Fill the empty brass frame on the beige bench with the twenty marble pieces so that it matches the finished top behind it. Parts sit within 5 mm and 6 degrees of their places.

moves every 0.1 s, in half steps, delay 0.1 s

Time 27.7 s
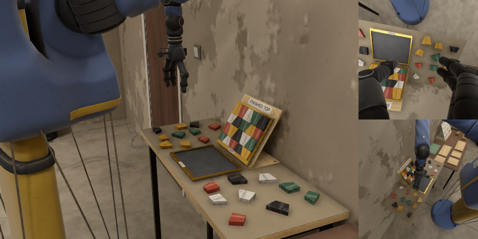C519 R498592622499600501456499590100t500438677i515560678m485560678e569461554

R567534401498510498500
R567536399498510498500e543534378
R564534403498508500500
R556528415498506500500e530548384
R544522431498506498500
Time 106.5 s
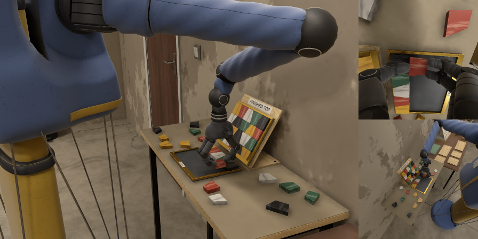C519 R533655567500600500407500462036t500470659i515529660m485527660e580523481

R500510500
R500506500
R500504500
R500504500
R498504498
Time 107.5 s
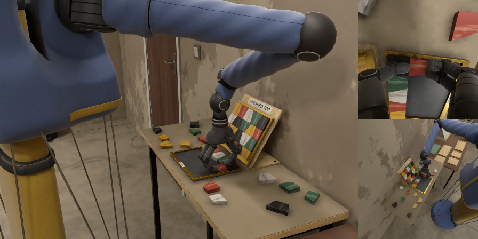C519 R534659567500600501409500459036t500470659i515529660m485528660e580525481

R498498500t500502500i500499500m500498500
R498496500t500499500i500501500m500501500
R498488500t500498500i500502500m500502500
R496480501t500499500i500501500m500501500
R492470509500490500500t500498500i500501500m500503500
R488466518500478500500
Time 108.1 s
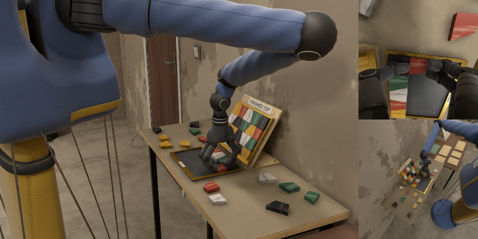C519 R533656567500600501409500458039t500469659i515530660m485529661e580523481

R480470537498460500500e512482543
R473476554498440500500e512486570
R465484571498422500500e512490590
R460490578500410500500e507496597
R457494583500404500500e504498603
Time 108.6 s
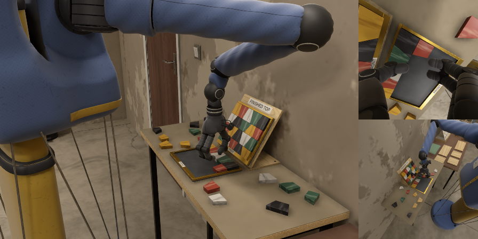C519 R527650580500600500442500418041t500468659i515531660m485531661e583520502

R457496581500402500500e497500604
R457498581500404500500e493498605
R457498581500404500500e490496602
R459498583500404500500e486494601
R459498583502404500500e483492595
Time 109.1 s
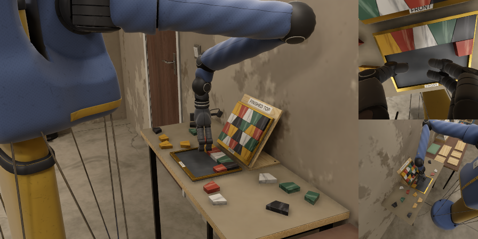C519 R517650602500600500529500404041t500468659i515531660m485531661e581519532

R457498583502404500500
R457496581500402500500
R457496583500402500500
R459498582502406500500e468484589
R463500570502420500500
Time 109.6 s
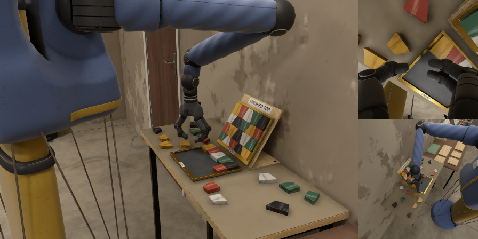C519 R506650624500600500593500463041t500468659i515531660m485531661e573515559

R470502555500436500500
R479506534500456500500
R487508522502474500500
R494510509502488500500
R497512504500496500500
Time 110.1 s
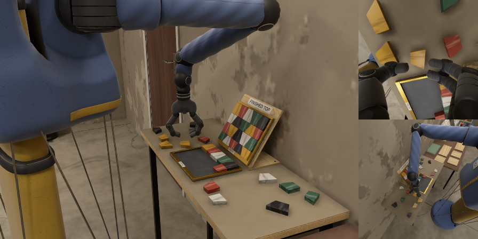C519 R501652635500600500600500507041t500468659i515531660m485531661e568515569

R496510501
R496508501
hold
hold
hold
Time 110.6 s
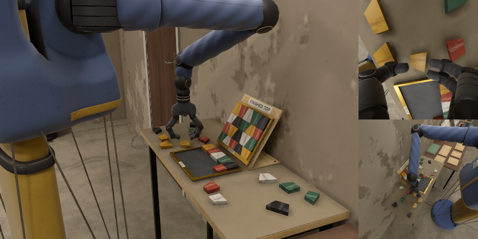C519 R500655636500600500600500508041t500468659i515531660m485531661e568516570

R496512501
R495526503
R496530501
R498524502t500506500i500496500m500495500
R498516500i500495500
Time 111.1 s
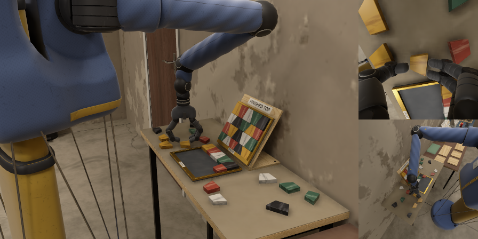C519 R500660636500600500600500508041t500468659i515531660m485531661e567521571

R496508499t500506500i500495500m500494500
Rt500500499i500499500m500499499
R498504500t500502498i500498499m500497498
hold
hold
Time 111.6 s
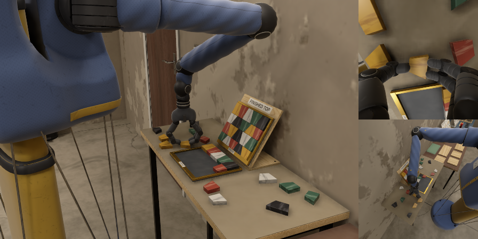C519 R500661636500600500600500508036t500470658i515528660m485528660e567521571

Rt500503499m500498500
hold
R496500499
R496496499
R496492499
R496480499
R498468498500502500500t500504499i500497499m500497499
R502460492500510500500m500496499
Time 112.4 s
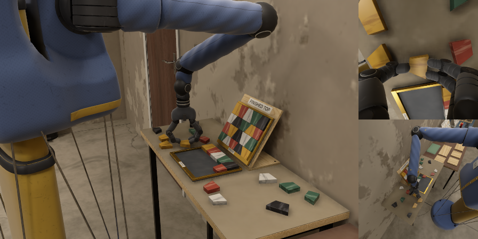C519 R500658636500600500600500508036t500470658i515528660m485528660e568519570

R505458485500522500500i500496499
R512464472500542500500t500505498m500495499
R521472457500562500500t500506497i500495498e525492446
R526484444500580500500t500507497m500494498
R529490437500592500500
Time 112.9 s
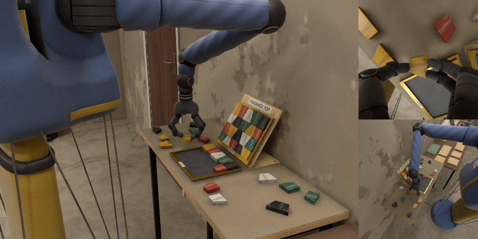C519 R505650627500600501593501463035t500470659i515528660m485528661e573516558

R530496431500598500500
R532496431500600500500
R532498431498598500500e521514415
R532498431498598500500e520510412
R530496433498598500500e519510408
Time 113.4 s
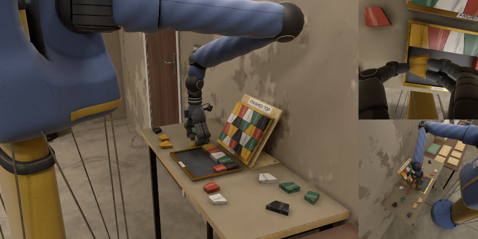C519 R514650608499600501527501404035t500470659i515528660m485528661e580521534

R532498431500600500500e513512403
R532498431500598500500e509510404
R533498429498598500500e507508405
R532496431498600500500e506506401
R532496433500596500500e499504402
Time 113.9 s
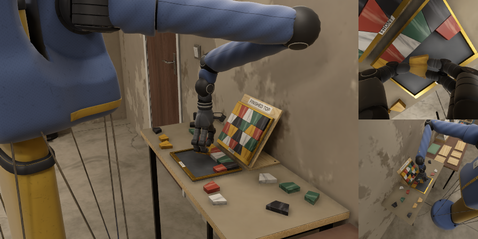C519 R523650589499600501440500420035t500470659i515528660m485528661e582523509

R526500442500584500500e497504416
R520502453498566500500e497504434
R512506470498544500500e497506456
R507506483498526500500e497506473
R502508492498512498500e499508485
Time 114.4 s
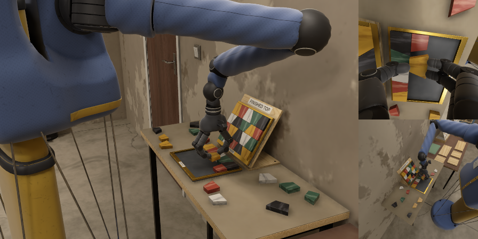C519 R529651579499600500407499463035t500470659i515528660m485528661e582524494

R499508496500504498500e498506489
R496506499
R498504500500500500500
R498502500
hold
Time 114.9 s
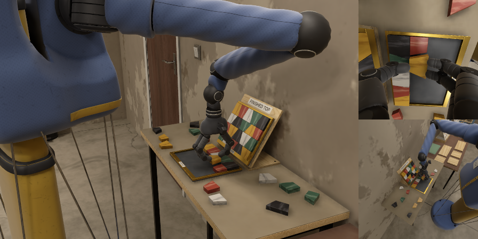C519 R529654578500600500406500465035t500470659i515528660m485528661e581525494

hold
hold
R496506501500502500500
R498514502
R498514502
R500510502
